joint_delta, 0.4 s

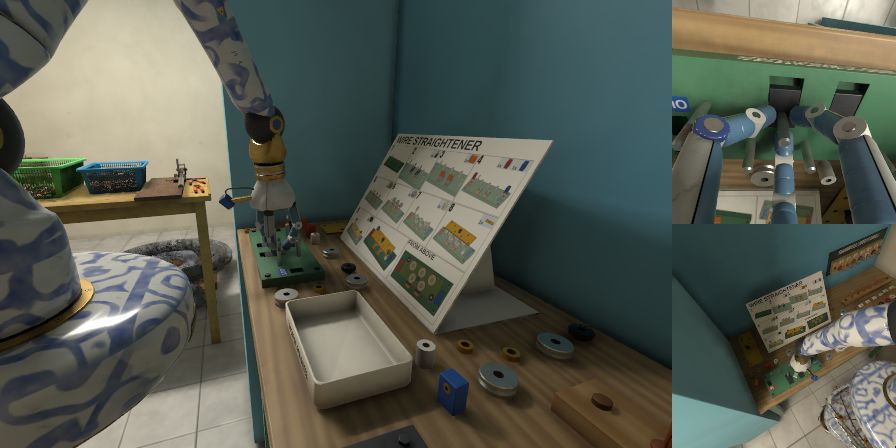R joints -50 32 -10 118 14 26 -37, 379 289 35, 7 8 -99, 40 91 10, 16, tips 0 -17 147, 13 7 147, -14 8 147. Torso joints 535. Base. Camera 281 -360 280, 32 90 -29, 94 -33 1

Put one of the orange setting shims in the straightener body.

R497492497499497509504504t500498500i503502500m499500500 B500500500
